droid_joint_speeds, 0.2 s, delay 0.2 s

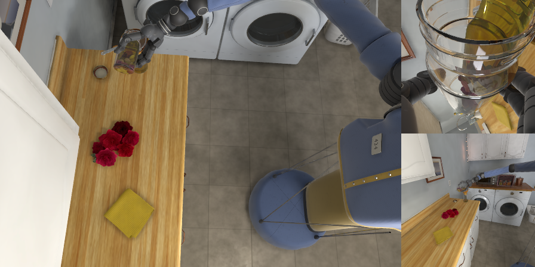R joints 78 65 -90 86 -14 9 -84, 1025 -459 289, 77 49 -41, -47 0 -88, 76, tips 0 -48 176, 15 48 178, -15 52 178. Torso joints 895. Camera 795 265 1476, -6 -32 -94, -100 -2 8

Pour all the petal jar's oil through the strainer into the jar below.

[-0.04, 0.01, 0.03, 0.00, 0.07, 0.04, 0.05, 0.60, 0.000, 0.000, 0.000, 0.000, 0.000, 0.000, 0.000, 0.000, 0.000, 0.000]
